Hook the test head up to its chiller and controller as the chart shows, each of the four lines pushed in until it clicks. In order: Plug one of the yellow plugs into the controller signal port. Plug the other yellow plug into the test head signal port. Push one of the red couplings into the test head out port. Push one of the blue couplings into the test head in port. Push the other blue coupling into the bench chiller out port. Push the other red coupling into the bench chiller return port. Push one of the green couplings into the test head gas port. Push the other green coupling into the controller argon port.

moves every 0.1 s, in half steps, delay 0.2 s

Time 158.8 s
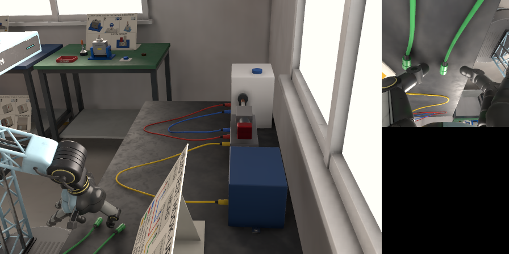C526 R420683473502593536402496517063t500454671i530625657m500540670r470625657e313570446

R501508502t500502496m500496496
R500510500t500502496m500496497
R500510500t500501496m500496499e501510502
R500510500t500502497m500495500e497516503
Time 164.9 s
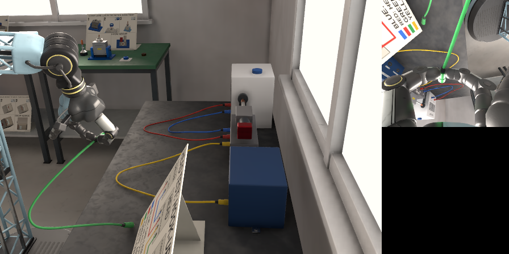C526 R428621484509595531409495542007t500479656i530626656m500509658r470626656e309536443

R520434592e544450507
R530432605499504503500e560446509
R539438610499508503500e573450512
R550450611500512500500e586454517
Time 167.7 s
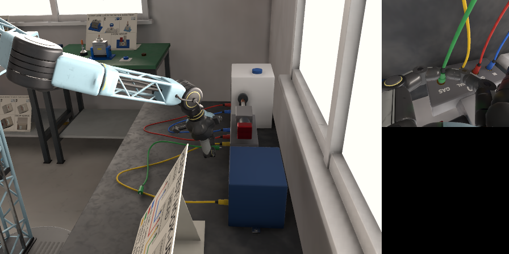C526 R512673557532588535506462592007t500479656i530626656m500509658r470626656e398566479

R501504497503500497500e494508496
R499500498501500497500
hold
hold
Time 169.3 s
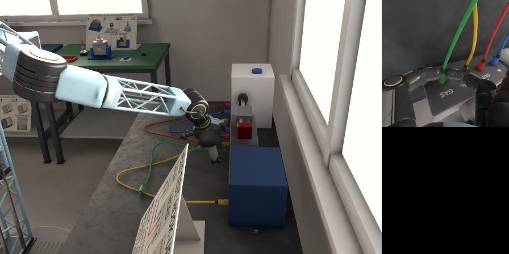C526 R518676558534585540504456590007t500479656i530626656m500509658r470626656e399573482

R511496500
R513496499
R516496497
R516498497
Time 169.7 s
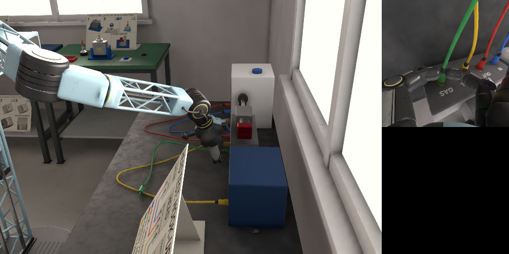C526 R519676558533585540505456590007t500479656i530626656m500509658r470626656e400573483

R519496498e506508508
R523496497e507510510
R521498498
hold
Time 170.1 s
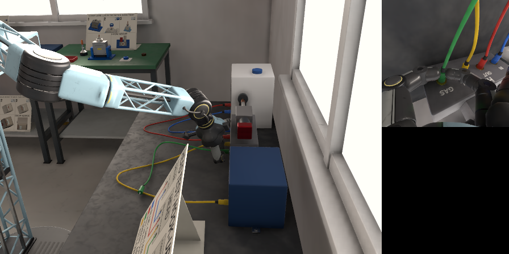C526 R521676558534585540505456590007t500479656i530626656m500509658r470626656e401573484

hold
R511496500
R503496501
R498496501
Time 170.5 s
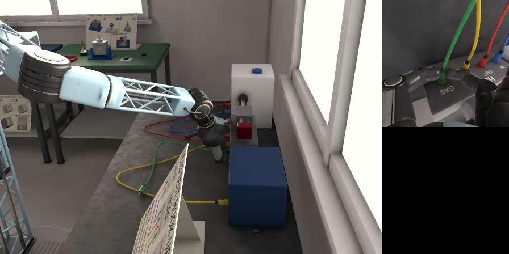C526 R521676558533585540505456590007t500479656i530626656m500509658r470626656e401574484

R496496500
R496496500
R494498502
hold
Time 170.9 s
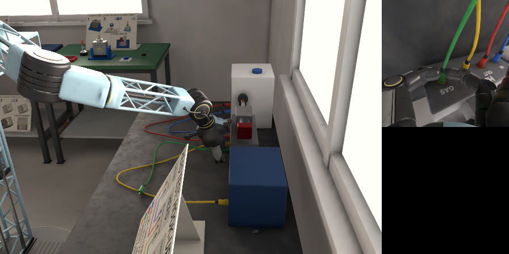C526 R521676557534585540505456590007t500479656i530626656m500509658r470626656e401573483

hold
Rt500515492m500477484
Rt500506497m500489494
Rt500499500m500499500
Rm500501500
hold
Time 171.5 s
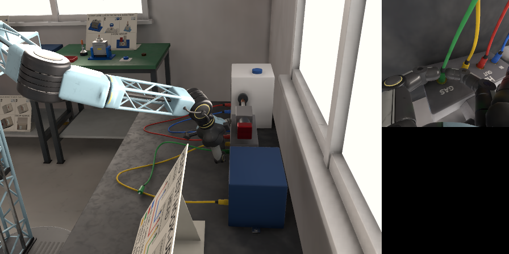C526 R521676558534585540504456590007t500478657i530626656m500509659r470626656e401573483

Rt500500499m500501499
Rt500498499m500502499
Rt500494500m500508500
Rt500494501i500499501m500511501r500499501
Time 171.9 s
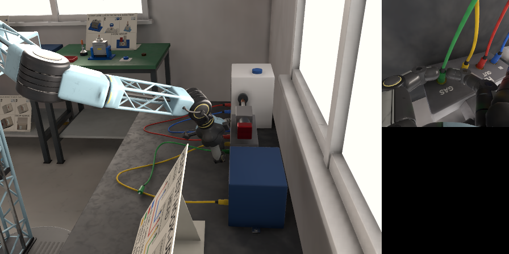C526 R520676558534585540504456590011t500476657i530626656m500511659r470626656e400573483

Rt500496501m500509501
Rt500500501m500505501
Rt500503501r500499501
Rt500504501
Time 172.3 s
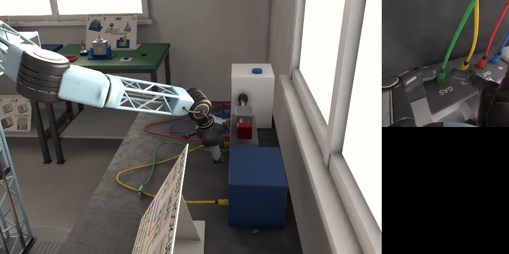C526 R520676558534585540504456590026t500471657i530625657m500521659r470626656e400573483

Rt500504500
Rt500503500
hold
hold
R497486497t500498500m500503500
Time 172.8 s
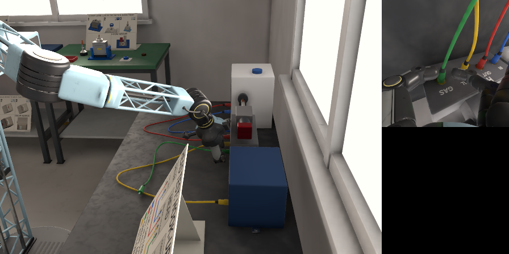C526 R520676558534585540504456590023t500475658i530625657m500521660r470625657e400573483

R493470494
R486450488e489468479
R475440482497504503500e484458472
R451434473490514511500e473434462
R427436466484524518500e475406463
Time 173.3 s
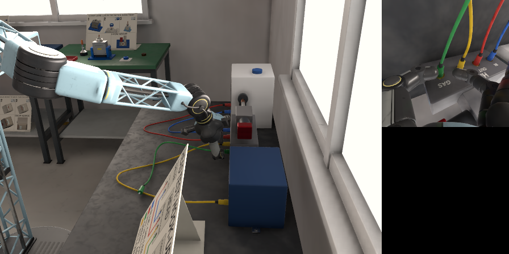C526 R519670556534585540505457590027t500474658i530625657m500524660r470625657e399569480

R420448461482536523500e485392476
R425462458483544527500e498400490
R431474456484552529500e503410503
R428482450482560529500e506424508
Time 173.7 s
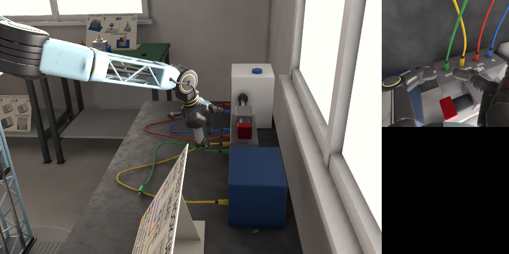C526 R505657549530592525524467591027t500473658i530625657m500524660r470625657e394551473

R428486448483564527500e504434509
R428492448484566522500e501442508
R424502450481566517500e501454508
R420508452480566513500e501462508
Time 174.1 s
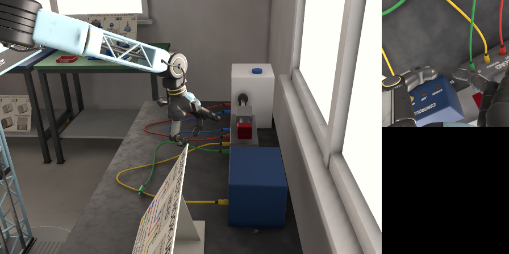C526 R490653538519598504565485575027t500473658i530625657m500524660r470625657e394534473

R418518452480564509500e501470506
R415528454480562504500e499484503
R414540457478560501500e500500500
R413556459479554496500e501518497
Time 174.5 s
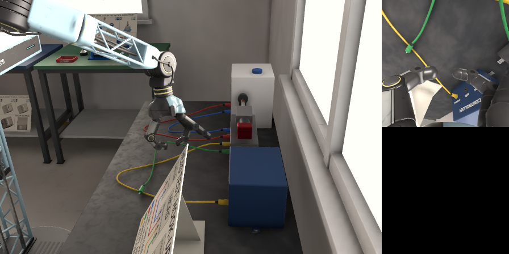C526 R474654527508599485593498537027t500473658i530625657m500524660r470625657e393526474

R421566464482546495500e499530494
R436566473486536493500e499536492
R457556481491524495500e499536494
R474544490495512498500e504532498
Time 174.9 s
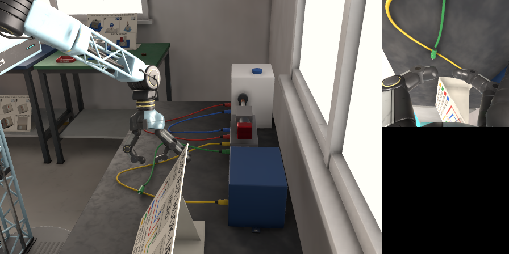C526 R456665518501595470600498498027t500473658i530625657m500524660r470625657e391528472

R489530496
R497516499
R498506501500500500500
hold
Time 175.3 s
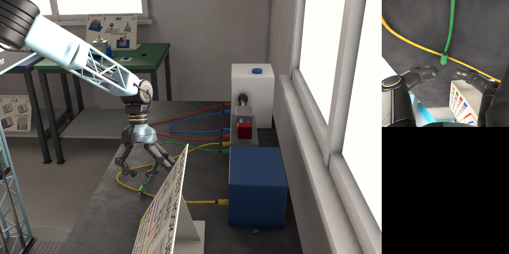C526 R449674515500594465599495487027t500473658i530625657m500524660r470625657e392535472

R500498500
hold
R500500500
R500512500498500501500
R501526502
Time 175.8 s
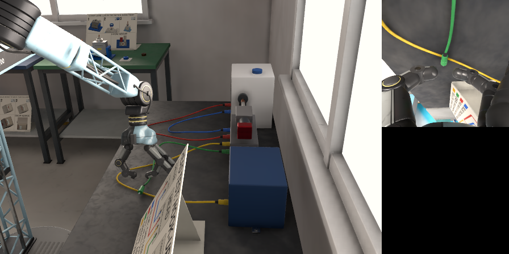C526 R449675516500594465599495487027t500473658i530625657m500524660r470625657e392535472

R503540503497500499500
R503548501497500499500e512538508
R501544502e511540504
R500532500e508526503
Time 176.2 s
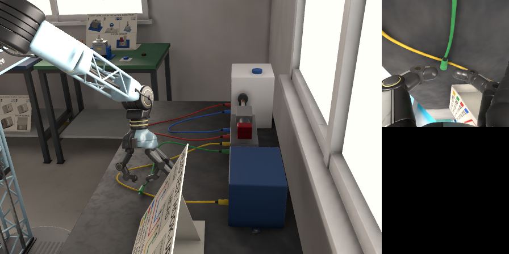C526 R450680516500593464599495487027t500473658i530625657m500524660r470625657e394538473

R500516500e503512503
Re500504500
Rt500500501
hold
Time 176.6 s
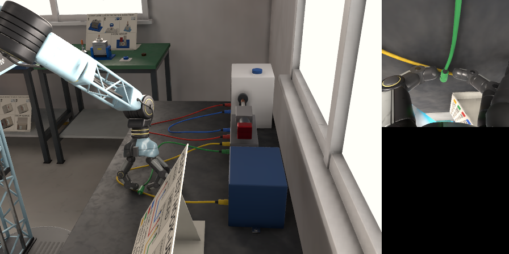C526 R450686516500593463599495487027t500474657i530625657m500524660r470625657e396544474

Rt500502501m500499500
R501504502t500505500m500496500
R503506501t500505500m500495500
R503506501t500499500m500495500
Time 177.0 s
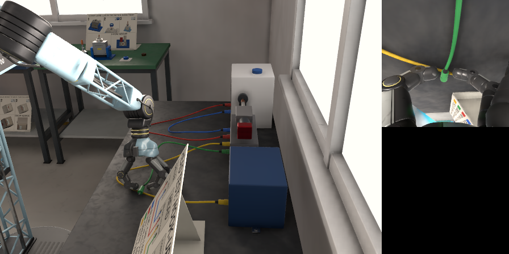C526 R450686516500593464599495487026t500474658i530625657m500524660r470625657e396544474

Rm500495500
Rm500495500
Rm500495500
Rm500495500
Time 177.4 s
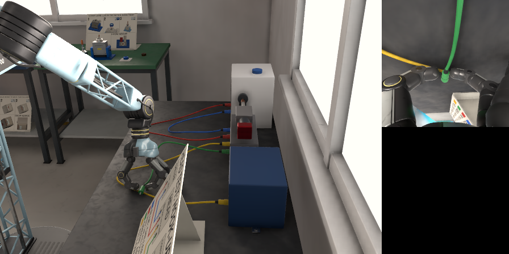C526 R450687516500593464599495487019t500475656i530625657m500518660r470625657e396544474

Rm500495500
Rm500495500
Rm500495500
Rm500495500
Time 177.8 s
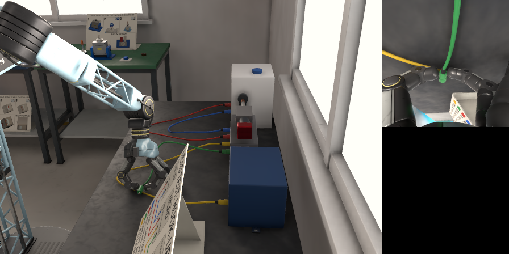C526 R450687516500593464599495487014t500475656i530625657m500513660r470625657e396544474

Rt500507499i500498502m500491495r500499501
Rt500515495i500494505m500480486r500495504
Rt500522490i500493506m500471477r500492507
Rt500522489i500493506m500470477r500492507
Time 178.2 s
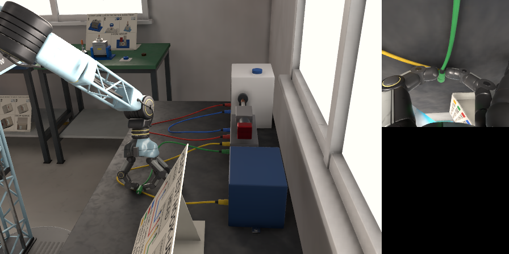C526 R450687516500593464599495487010t500476656i530624657m500509660r470624657e396544474

Ri500492506r500492506
R502504499r500492506
Ri500492506r500492505
Rt500521489i500492506r500492505
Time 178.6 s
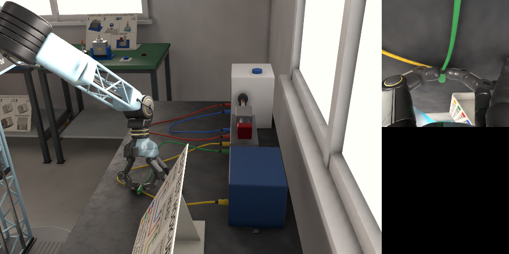C526 R450687516500593464599495487007t500478656i530619662m500509659r470614666e396544474

Ri500504496m500469477r500505496
Ri500512489r500516487
Ri500516485r500517487
Ri500512489r500512490
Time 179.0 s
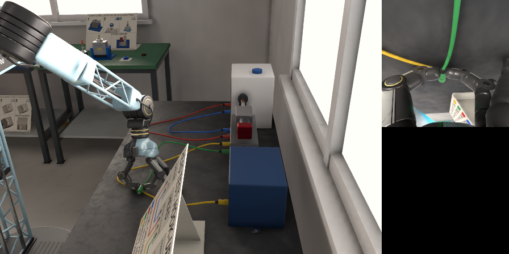C526 R450687516501593464599494487007t500479656i530619662m500509660r470611668e395544474

Ri500501499
Ri500495505
Ri500494506
hold
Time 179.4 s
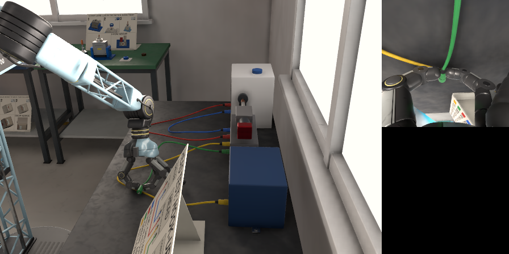C526 R450687516500593464599495487007t500479656i530630652m500509660r470625656e396544474

hold
hold
R502486499
R502468499499498498500e494474496
R504456500497490499500e494466496
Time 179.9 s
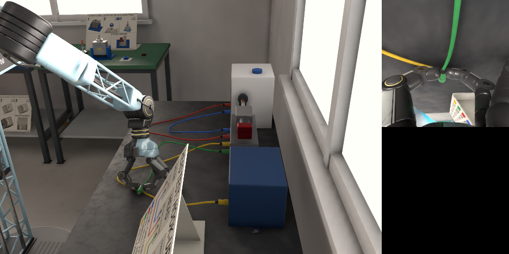C526 R450687516500593464599495487007t500479656i530623658m500509660r470626656e396545474

R505458502496480500500e498466501
R514466503493466499500e506464508
R518482505490452498500e509466511
R528490505489442496500e509470511
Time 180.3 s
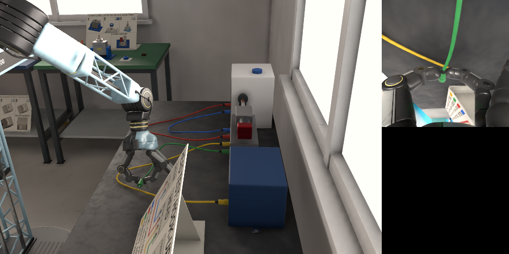C526 R451679516503592462600494494007t500479657i530623659m500510660r470626656e395538474

R531496506491434495500e507472510
R538498501493430494500e496472502
R541500500496430491500e485476491
R551502497502430488500e474484481
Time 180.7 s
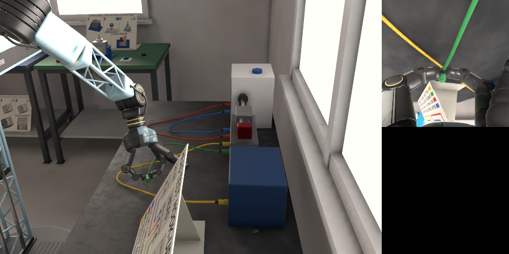C526 R457677517521590461593493535007t500479657i530623659m500510660r470626655e397532476

R562500497507432486500e460492467
R574500494512438486500e444516452
R581500491517444488500e444530452
R585498490518450492500e476508480
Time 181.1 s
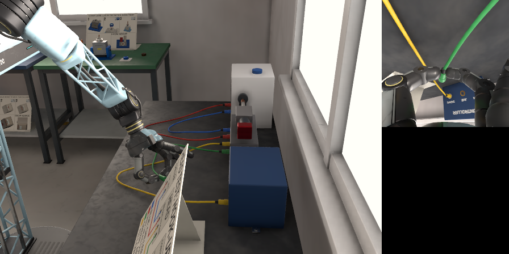C526 R468677517544587478564487576007t500479657i530623659m500510660r470626655e393527474

R587498491518458497500
R587498495517464499500
R581498496514470503500
R569494494512476503500
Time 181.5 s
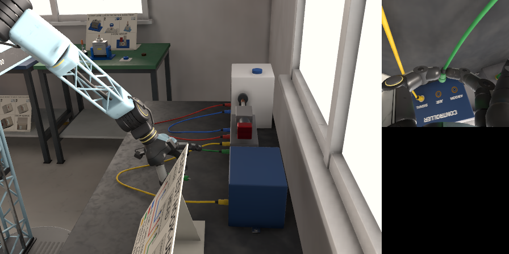C526 R485677516551586505532476592007t500479657i530623659m500510660r470626655e390528471

R564494496510478502500
R558496497506482504500
R549496496504486505500
R536494498503490503500
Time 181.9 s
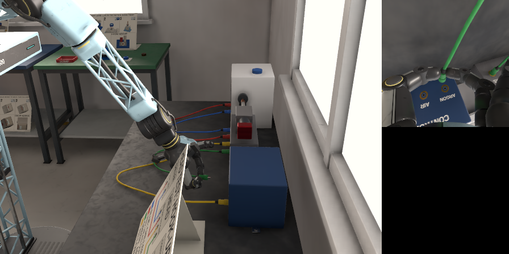C526 R500677516547586522514468594007t500479657i530623659m500510660r470626655e406521488

R521498498501492502500
R512500497
R504500500500498500500
hold
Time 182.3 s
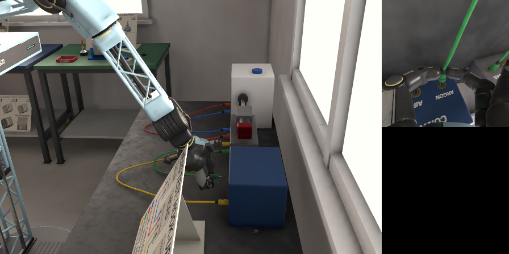C526 R508676515542586528507466594007t500479657i530623659m500510660r470626655e415520501

hold
hold
hold
hold
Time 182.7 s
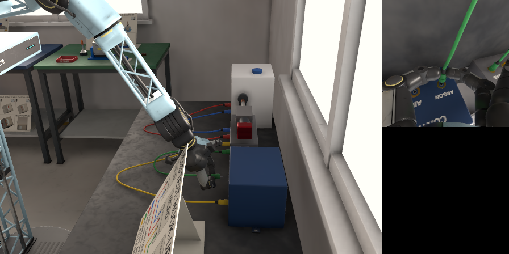C526 R509676515542586529506466594007t500479657i530623659m500510660r470626655e416520501

R500500500
R504500500
R508500499
R510500498501498502500
R511500500
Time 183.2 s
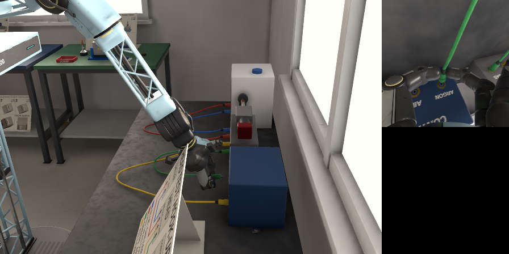C526 R509676515542586529506466594007t500479657i530623659m500510660r470626655e416520501

R513500499
R510500498
R510500498
R510500498
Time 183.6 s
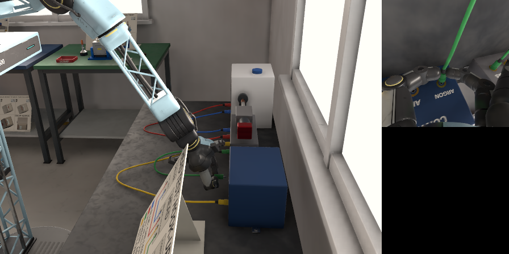C526 R512676515541586530506465594007t500479657i530623659m500510660r470626655e418521504

R511500500
R511498500
R511498500
R513498499
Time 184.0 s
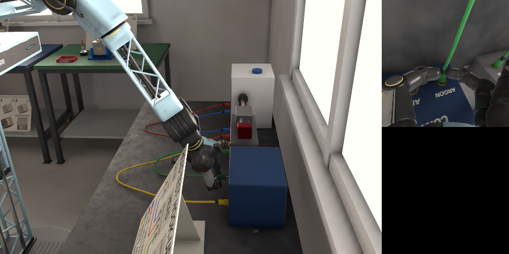C526 R514676515541586529506465594007t500479657i530623659m500510660r470626655e419522506

R515498500
R517496499
R519496498
R522498499
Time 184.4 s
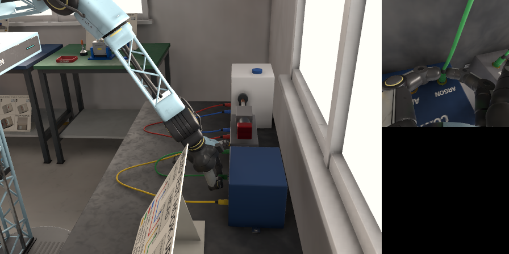C526 R515676514541586530506465594007t500479656i530623658m500510660r470626655e420523507

R523498499
R522498499
hold
hold
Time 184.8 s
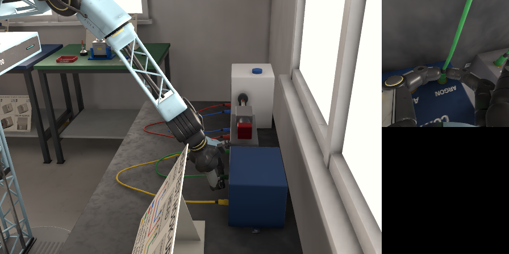C526 R516676514541586529506465594007t500479656i530623658m500510660r470626655e421523508

R513496499
R506496499
R503496501
R499496503
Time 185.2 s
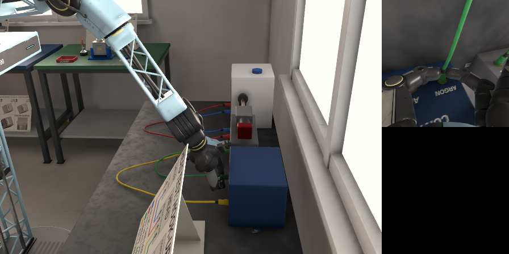C526 R516676514542586529506465594007t500479656i530623658m500510660r470626655e420523508

R497498503
R496498502
hold
hold
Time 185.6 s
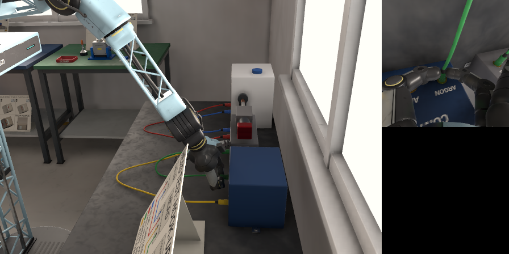C526 R516676514542586529506465594007t500479657i530623658m500509660r470626655e420523508

Rt500511495i500501499m500482490
Rt500500499i500501500m500499500
Rt500499500m500499500
Rm500500499
